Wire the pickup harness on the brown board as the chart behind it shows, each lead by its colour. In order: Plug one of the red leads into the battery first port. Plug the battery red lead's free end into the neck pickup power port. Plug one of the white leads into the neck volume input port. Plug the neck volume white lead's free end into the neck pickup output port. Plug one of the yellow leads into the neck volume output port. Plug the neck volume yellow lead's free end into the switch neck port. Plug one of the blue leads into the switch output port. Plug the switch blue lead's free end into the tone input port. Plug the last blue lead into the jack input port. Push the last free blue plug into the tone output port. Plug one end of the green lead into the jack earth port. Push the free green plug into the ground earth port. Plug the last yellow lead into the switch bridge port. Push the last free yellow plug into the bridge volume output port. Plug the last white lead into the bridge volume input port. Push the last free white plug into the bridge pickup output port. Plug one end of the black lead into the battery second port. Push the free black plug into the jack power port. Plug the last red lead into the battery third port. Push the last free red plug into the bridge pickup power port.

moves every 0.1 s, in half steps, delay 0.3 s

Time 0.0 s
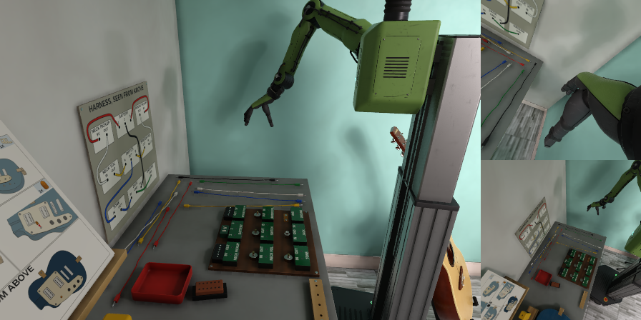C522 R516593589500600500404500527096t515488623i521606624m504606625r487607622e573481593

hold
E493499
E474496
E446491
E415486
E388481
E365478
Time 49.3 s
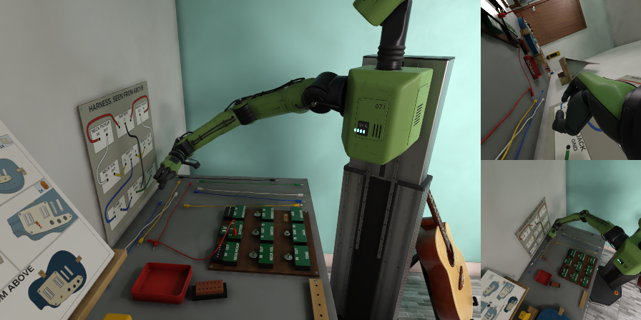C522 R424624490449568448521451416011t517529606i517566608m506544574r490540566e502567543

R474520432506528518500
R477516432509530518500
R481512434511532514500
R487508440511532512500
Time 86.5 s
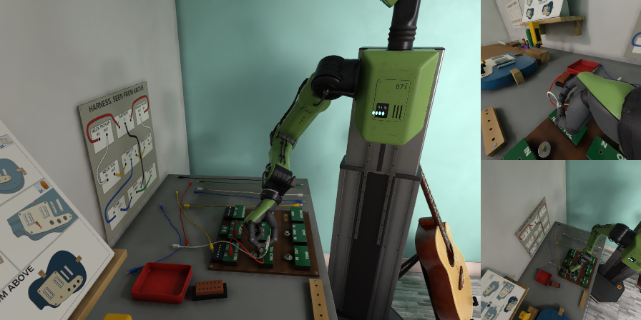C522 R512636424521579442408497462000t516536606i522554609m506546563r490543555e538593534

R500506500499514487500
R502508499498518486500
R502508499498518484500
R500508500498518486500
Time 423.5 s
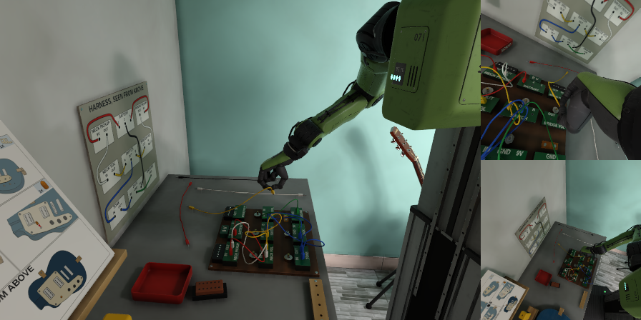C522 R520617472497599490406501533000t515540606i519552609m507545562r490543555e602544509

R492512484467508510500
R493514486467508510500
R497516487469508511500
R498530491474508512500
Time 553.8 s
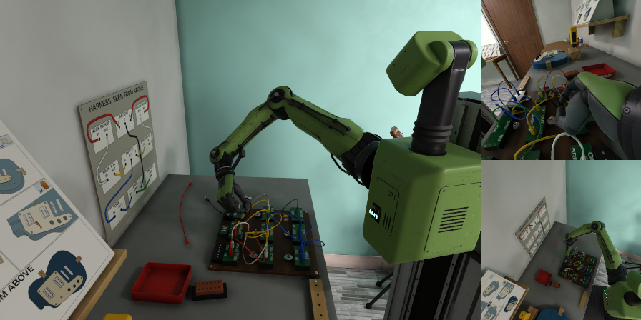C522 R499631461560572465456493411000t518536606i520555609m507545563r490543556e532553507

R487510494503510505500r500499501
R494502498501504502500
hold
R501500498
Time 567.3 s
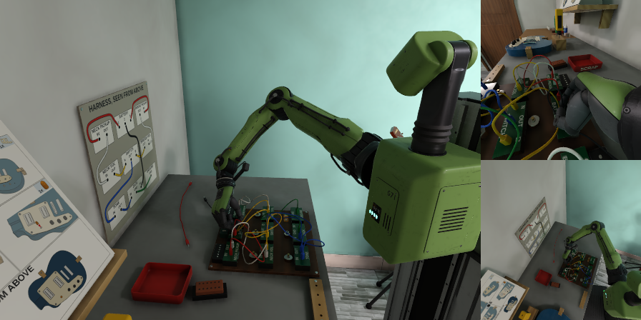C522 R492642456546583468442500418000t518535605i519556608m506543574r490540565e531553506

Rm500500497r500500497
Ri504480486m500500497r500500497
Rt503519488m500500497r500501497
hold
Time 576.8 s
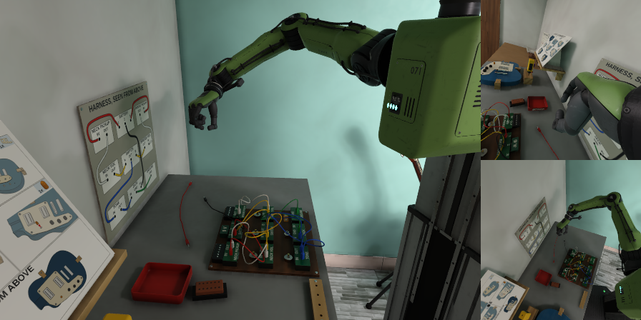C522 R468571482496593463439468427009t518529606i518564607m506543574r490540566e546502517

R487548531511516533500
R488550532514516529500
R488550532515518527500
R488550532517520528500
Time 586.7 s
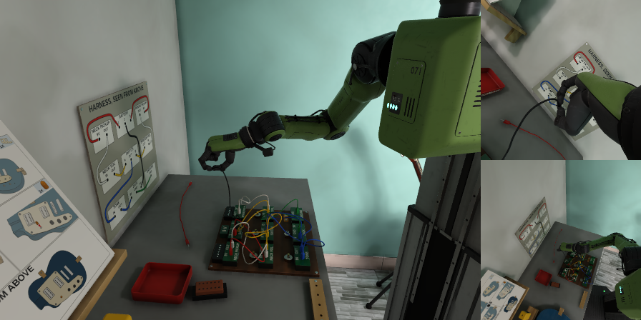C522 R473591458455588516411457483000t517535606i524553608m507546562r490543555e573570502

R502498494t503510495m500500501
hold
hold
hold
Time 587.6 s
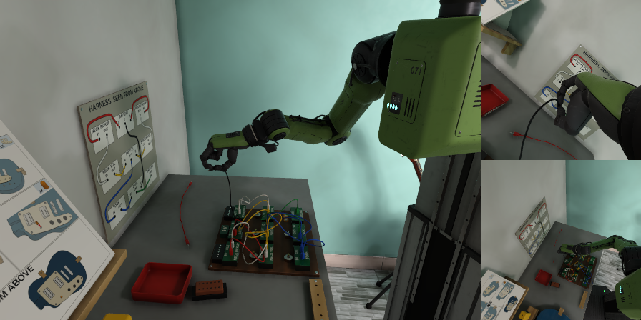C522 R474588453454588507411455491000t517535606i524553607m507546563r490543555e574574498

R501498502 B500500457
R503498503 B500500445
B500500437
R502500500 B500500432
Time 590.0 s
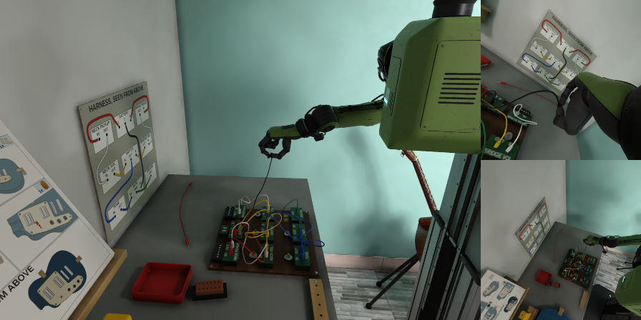C522 R521596491462592509409461514000t518535606i521554608m507546563r490543556e629558511

R543534459465512495500t502519488i504483488e540512466
R537528462467516495500t502514491i503487491m500500499r500501499
R531524465469518496500t501510494i502491494
R526520468471520498500t501509495i502491495
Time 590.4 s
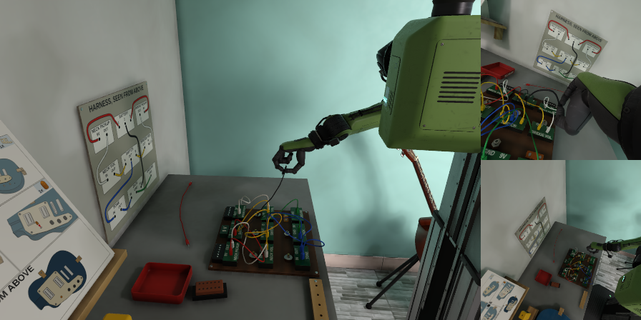C522 R531605478466593485408469523000t518535606i519555608m507546563r490543556e637554508

R524520470471522498500
R526522470473524498500r500499500
R527528474475526496500
R525536476477528493500
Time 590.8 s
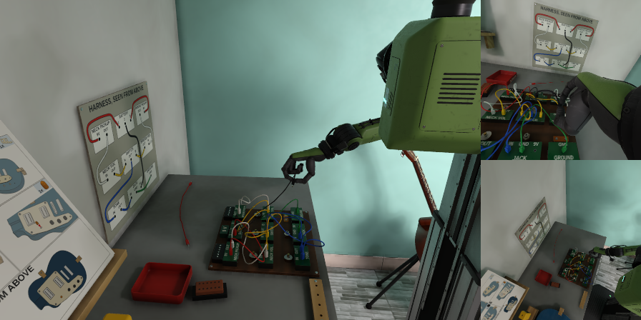C522 R538610470464588469412478542000t518536606i521554608m507546562r490544555e646560498

R517544481477528495500
R510550482480528499500
R498556486484524502500
R490560487488518504500
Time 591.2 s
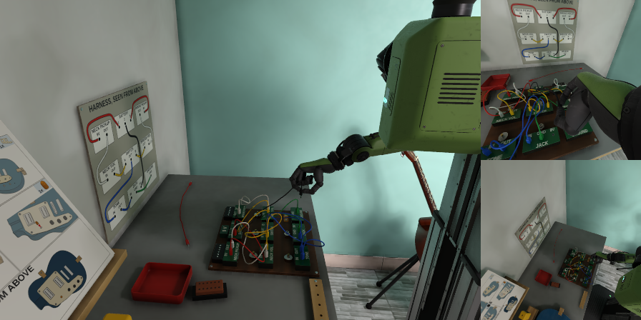C522 R543617464459583461423491563000t518535606i520555608m507546562r490543555e654566480

R491556491494510503500
R493546495500504500500
R496534499502502500500
R498522498
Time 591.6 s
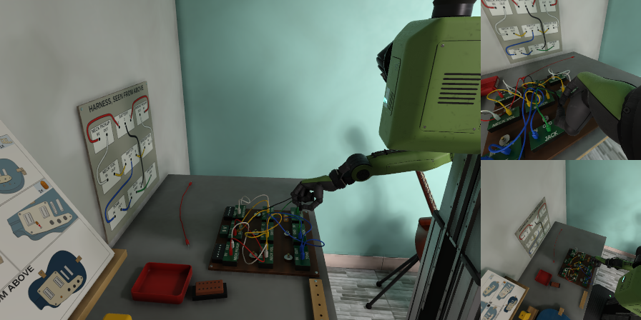C522 R542630461451577460434497575000t518535606i520555608m507546562r490543555e654574460

R498512498
hold
hold
hold
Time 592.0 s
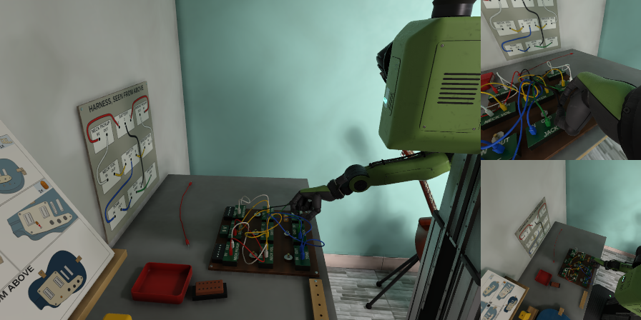C522 R541636461450578461435496576000t518535606i520555608m507546562r490543555e651578453

R502502500498500500500
R502504500498502502500
R502506500
R502508500
R500508500
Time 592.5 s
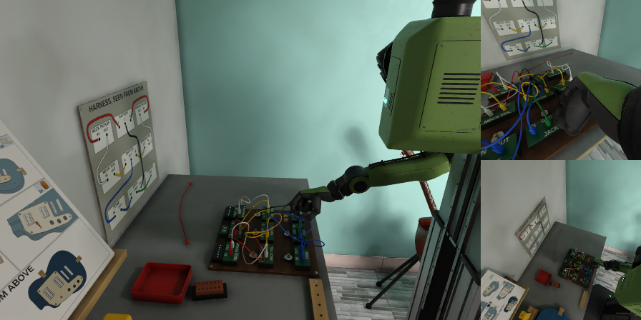C522 R541637460449577461436496576000t518535606i520555608m507546562r490543555e651578453

R500508500
R500508500
R500510500
Rt501511495i501489493m500500501
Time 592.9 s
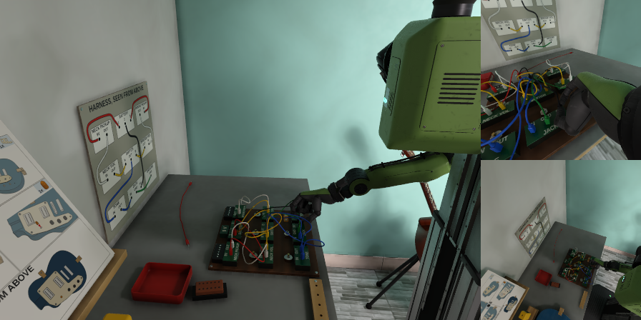C522 R542639460449577461436496577000t518535606i520555608m507546562r490543555e651578452

Rt501513493i501487491
Rt502515492i503485490
Rt502517491i503483488
Rt503519489i504482486
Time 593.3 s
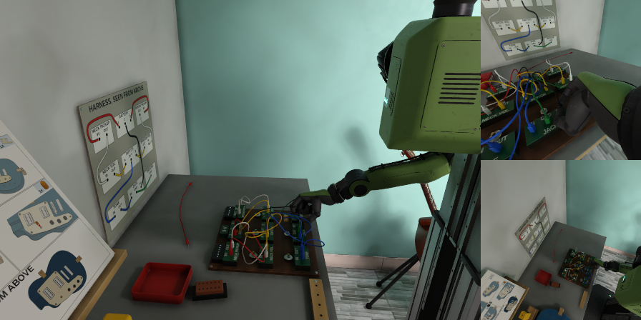C522 R541639460449577461436496577000t518535606i519555608m507546562r490543555e650579452

Ri504482487
Rt501519488
Rt501520488i504481486
R500502500t501518489i504482487
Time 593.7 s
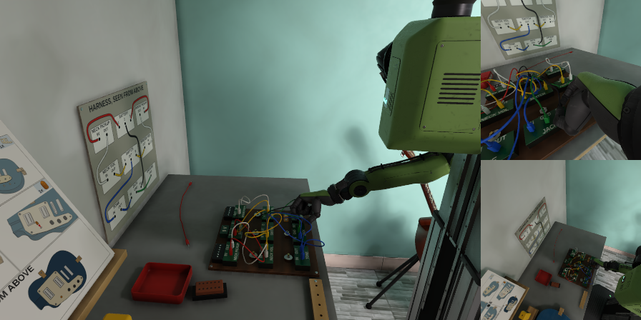C522 R541640460449577461436496577000t519535606i519555608m507546563r490543555e650579452

R498502500498502500500t500514492i503486490m500500499
R500502498t500513493i503487491
R502502498500500500500t500515491i503485489
R502502502t501517490i504483488
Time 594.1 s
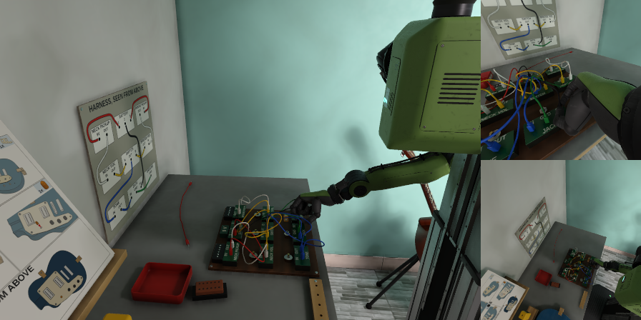C522 R541640460449577461436496577000t519535606i519555608m507546563r490543555e650579452

R503502504t501519488i504482486m500500501
Rt501520487i504481485
R500504498
Rt501520488
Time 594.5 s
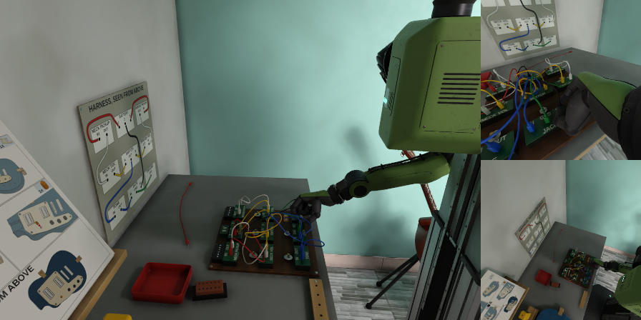C522 R542640461449576461436497577000t519535606i519555608m507546562r490543555e650579452

hold
hold
hold
R500504500
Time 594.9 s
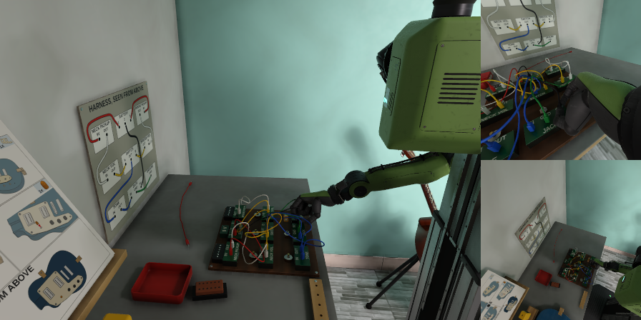C522 R542640460449576461436496577000t519535606i519555608m507546563r490543555e650579452

R500506500
R500506500
R498504500
hold
R500502500
hold
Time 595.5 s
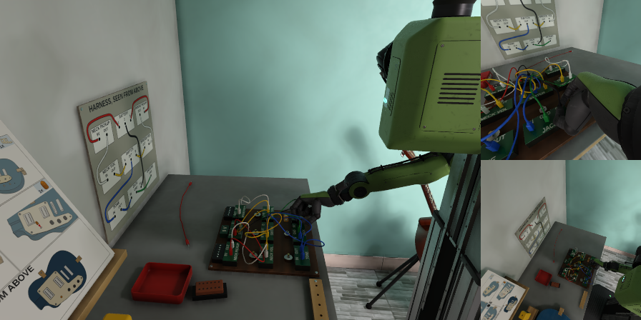C522 R542641460449576461436496577000t519535606i519555608m507546563r490543555e650579452

hold
R500506500
R498510500
R498512500
R500514500
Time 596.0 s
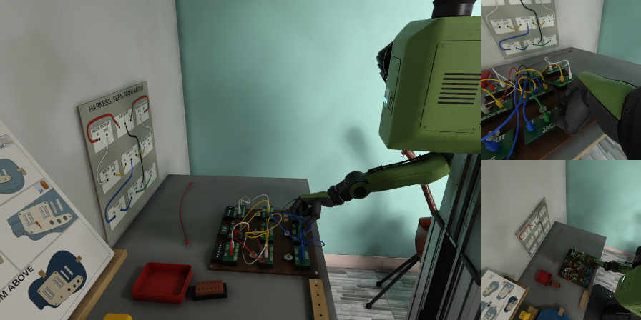C522 R542641460448576461436496577000t519535606i519555608m507546563r490543555e650579451

R500516500500500498500
R498516500
R498510500t500520488
hold
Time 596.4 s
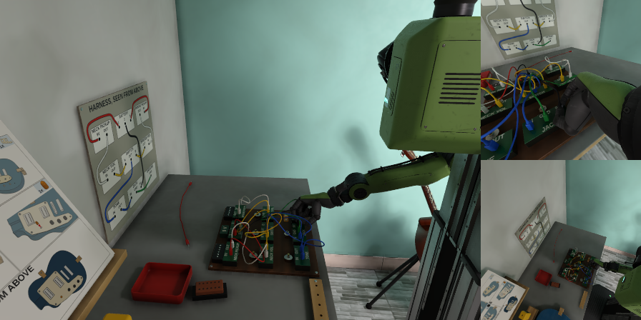C522 R542642460448576461437496577000t519535606i519555608m507546563r490543555e649579451

hold
R502506500t499511495i502489494
R502502500500500500500t500501500i500499500
R504502499t500498500i500501500
R504500499t500499500
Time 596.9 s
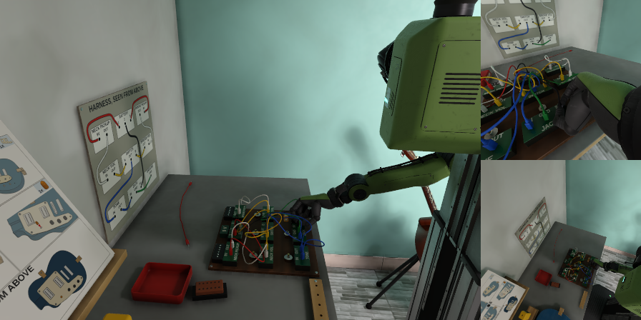C522 R541643460448577462437496577000t519535606i519555608m507546563r490543555e649580451

R505494503500500500500t500498500i500501500
R507488507498500500500t500497500i500502500
R511478508t499494501i499509499m500499504r500498504
R514468512496498499500t499497500m500498507r500497506
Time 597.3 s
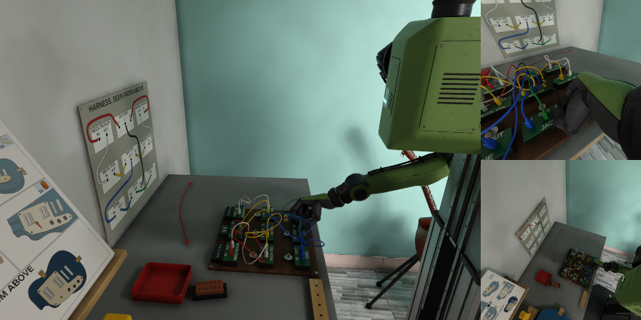C522 R542643460449577461436496577002t519534606i519556608m507546563r490543555e650579452

R507456517495498497500t499499500i499505500m500498507r500497507
R495444521495498497500m500500506r500499506
R484434527497498494500m499500504r500500504
R474426532497500492500m499500503r500501503
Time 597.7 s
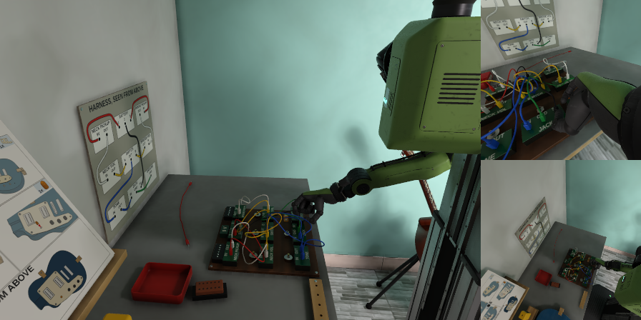C522 R544638462449576459436498577010t518529607i518563607m507544567r490541559e653576457

R471422537499500494500m500500502
R475430536501500494500r500500501
R485458522
hold
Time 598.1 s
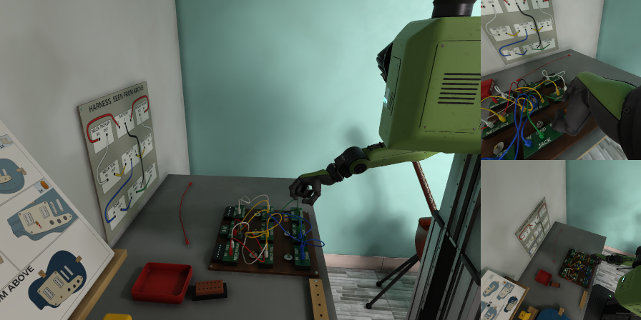C522 R542624468453577457435503576009t518530606i518565608m506543573r490540565e652570475

hold
hold
hold
R498500500
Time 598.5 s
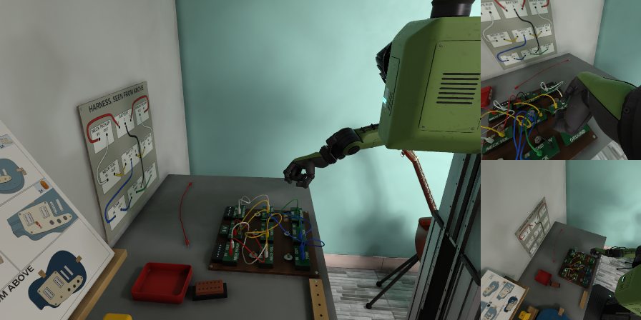C522 R538614473455578457435505576009t518530606i518565608m507544574r490540566e648564491

B500500504
B500500515
B500500532
B500500547
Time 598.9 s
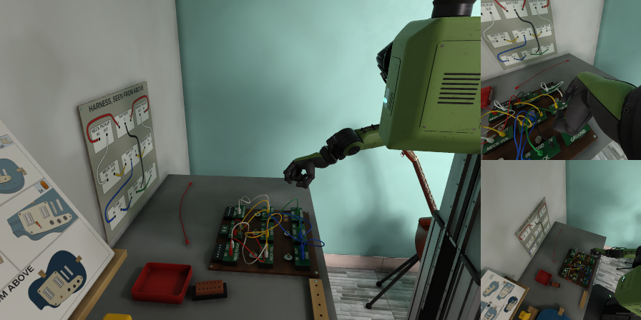C522 R538614473455578457435505576009t518530606i518565608m507544574r490540566e648564491

B500500558
B500500565
B500500567
B500500565
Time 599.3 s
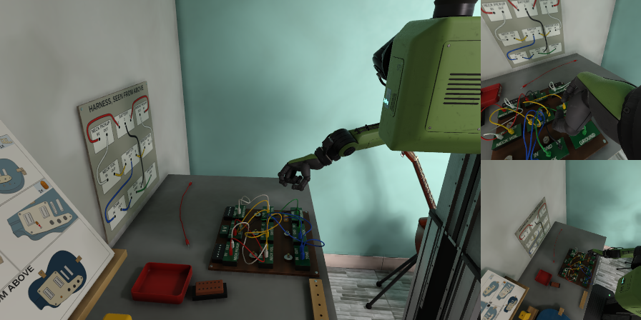C522 R531614465460578452427505569009t518530606i518565608m507544574r490540566e635564496

B500500558
B500500547
B500500532
B500500515
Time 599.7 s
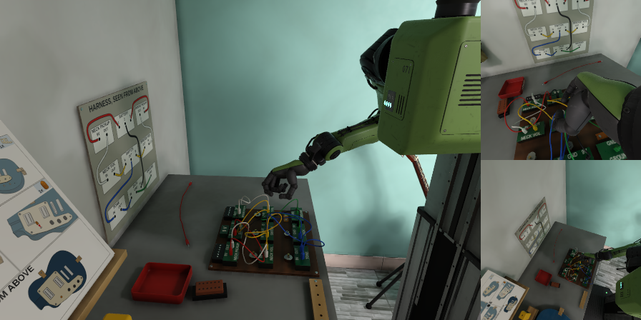C522 R521614451469578446416505555009t518530606i518565608m507544574r490540566e621564499

hold
hold
hold
hold
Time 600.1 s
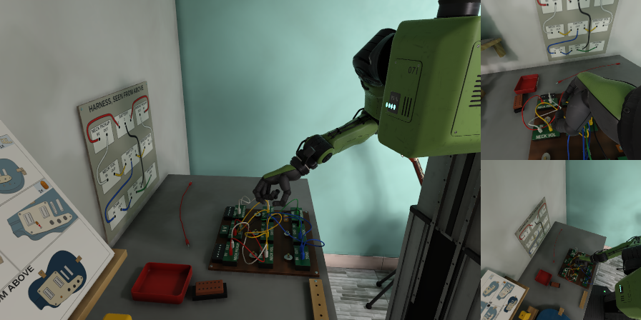C522 R516614442475578443411505546009t518530606i518565608m507544574r490540566e610564501

R483500510510496502500
R466500520521492507500
R451500529527490509500
R446498534531490508500
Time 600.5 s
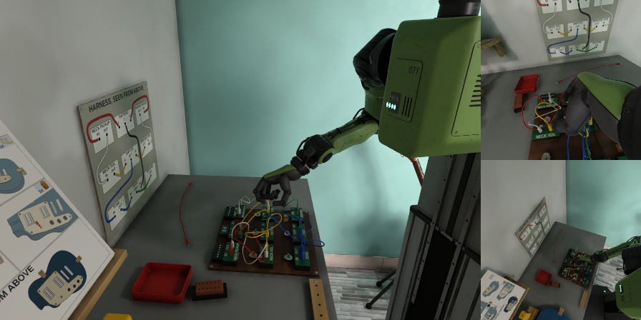C522 R516614442475578443411505546009t518530606i518565608m507544574r490540566e610564501

R443496537533492508500
R441494539533492508500
R442492543533492506500
R442490543533494506500
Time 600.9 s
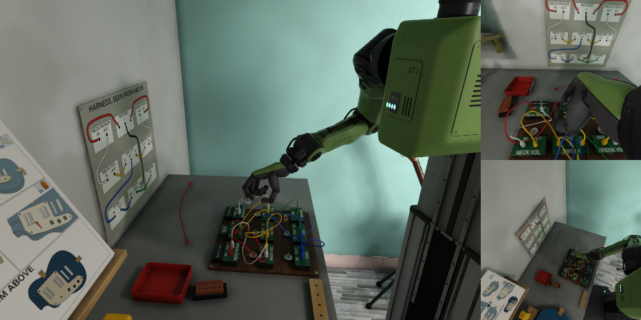C522 R507614449474587457408492539009t518530606i518565608m507544574r490540566e602566503

R439488545535494507500
R438484548536496505500
R439480553536496503500
R439478555534498502500
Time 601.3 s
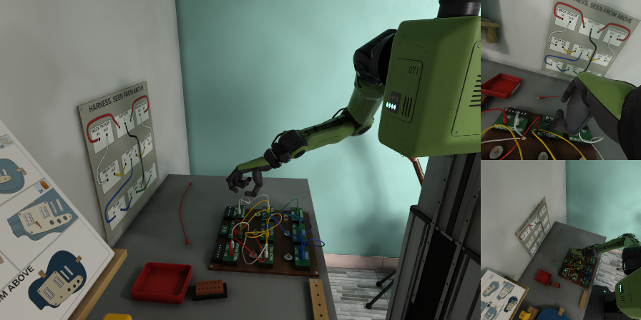C522 R494613459471593479407478529009t518530606i518565608m507544574r490540566e593568504

R439474561534500502500
R441472563535500501500
R440468565535500499500
R439464569535502499500
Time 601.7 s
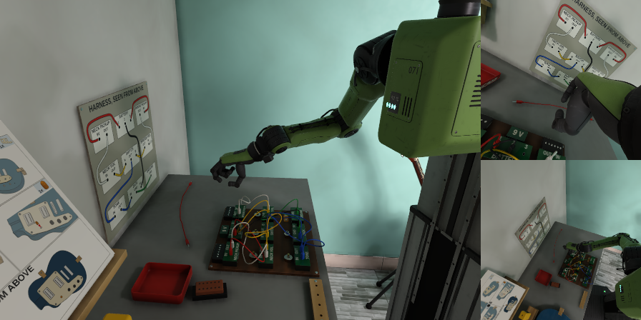C522 R481610472469595503407469519009t518530606i518565608m507544574r490540566e583569504

R441462572534502496500
R445458573532504496500
R448454576533504494500
R450452576531504493500
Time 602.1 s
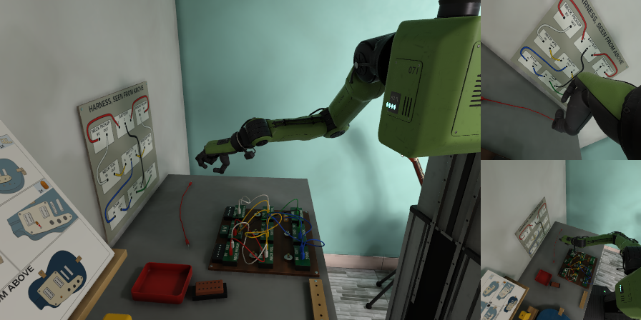C522 R468603487470591528407466510009t518530606i518565608m507544574r490540566e573569504

R454450577529506493500
R458448578527506492500
R460446577525506492500
R462444577523506489500
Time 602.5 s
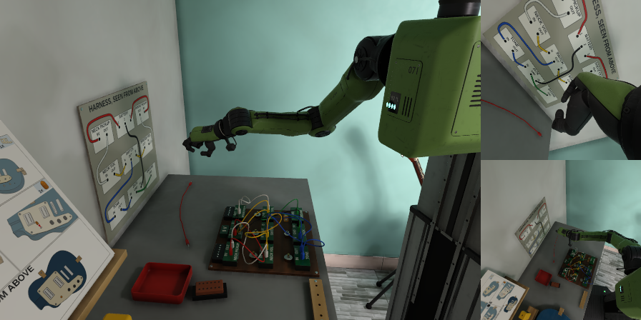C522 R455593507476582553405469505009t518530606i518565608m507544574r490540566e559567502

R466444578521508489500
R470442577519506488500
R475438576517506488500
R477436577517504490500
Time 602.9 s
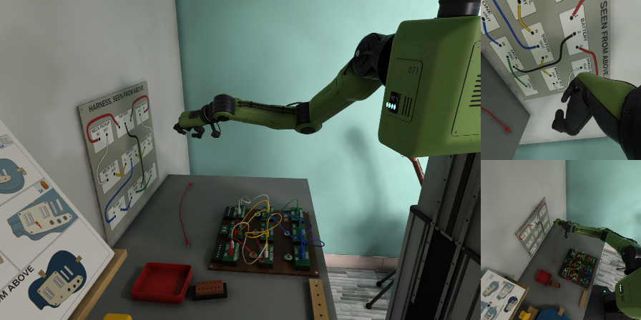C522 R448582522484573566403475504009t518530606i518565608m507544574r490540566e551564501

R480438573515504489500
R485442568513504491500
R490450557510502492500
R493460544508500494500
